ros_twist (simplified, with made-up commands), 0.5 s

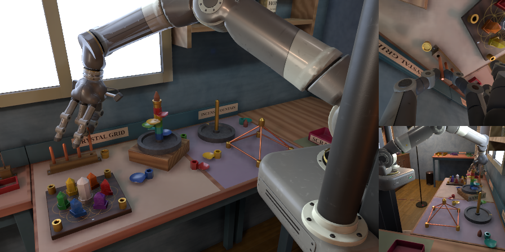R 577 564 129, 2 23 -97, -87 48 10, 3, tips 0 -14 175, 30 108 169, 0 12 178, -30 108 169. Camera -316 446 519, 88 -23 -42, -25 -97 -1

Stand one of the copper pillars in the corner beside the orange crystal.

twist: {linear: {x: -0.176, y: -0.073, z: 0.070}, angular: {x: 0.00, y: 0.01, z: 0.00}}
gripper: {position: 0.000}
thumb: {thumb_x: 0.000, thumb_y: 0.000, thumb_z: 0.000}
index: {index_x: 0.000, index_y: -0.017, index_z: 0.008}
middle: {middle_x: 0.000, middle_y: 0.000, middle_z: 0.000}
ring: {ring_x: 0.000, ring_y: -0.019, ring_z: 0.010}
